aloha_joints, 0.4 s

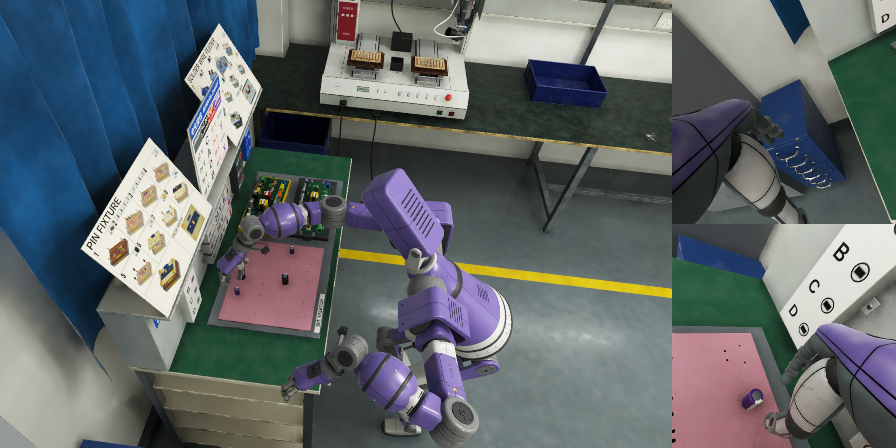R joints 121 13 -81 44 91 -57 -14, 727 -34 73, 0 0 -100, 74 68 0, 22, tips 15 21 124, 15 72 126, 6 43 74, -10 40 66. L joints 77 104 -22 129 -96 74 -131, 420 380 197, 0 0 -100, -97 -26 0, 96, tips 15 12 123, 21 -106 124, 4 -106 125, -13 -107 122. Torso joints 300. Base. Camera 373 950 1480, 1 -68 -73, -100 -7 6
[1.348, 1.819, -0.390, 2.245, -1.671, 1.297, -2.282, 1.00, 0.015, 0.012, 0.123, 0.021, -0.106, 0.124, 0.004, -0.106, 0.125, -0.013, -0.107, 0.122, 2.120, 0.236, -1.417, 0.775, 1.586, -1.001, -0.250, 0.23, 0.015, 0.021, 0.124, 0.015, 0.072, 0.126, 0.006, 0.043, 0.074, -0.010, 0.040, 0.066, 0.300, 0.000, 0.000, 0.000]

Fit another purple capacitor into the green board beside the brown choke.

[1.348, 1.819, -0.389, 2.245, -1.671, 1.297, -2.282, 1.00, 0.015, 0.012, 0.123, 0.021, -0.106, 0.124, 0.004, -0.106, 0.125, -0.013, -0.107, 0.122, 2.085, 0.260, -1.436, 0.869, 1.544, -0.962, -0.181, 0.14, 0.015, 0.027, 0.124, 0.015, 0.065, 0.126, 0.006, 0.043, 0.074, -0.010, 0.040, 0.066, 0.300, 0.000, 0.000, 0.000]
